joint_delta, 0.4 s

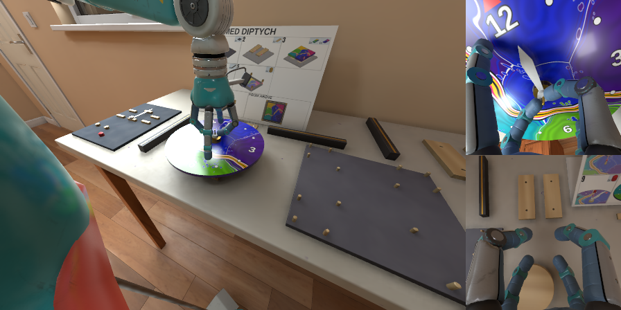R joints 45 46 -29 110 -136 86 -9, 560 -239 1045, 62 13 -78, -38 -82 -44, 40, tips 0 -27 123, 27 0 123, 0 27 123, -27 0 123. L joints 55 72 -69 127 -104 79 13, 343 295 917, -1 0 -100, 59 -81 -1, 8, tips 0 10 112, 77 0 122, 0 -11 112, -75 0 122. Torso joints 502. Base. Head 42 39. Camera 140 57 1107, 58 52 -63, 67 -74 0

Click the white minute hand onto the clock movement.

R500500500501500500500499t500500500i500500500m500500500r500500500 L508517511509520507494516t500508500i511500493m500492499r487500493 E499500
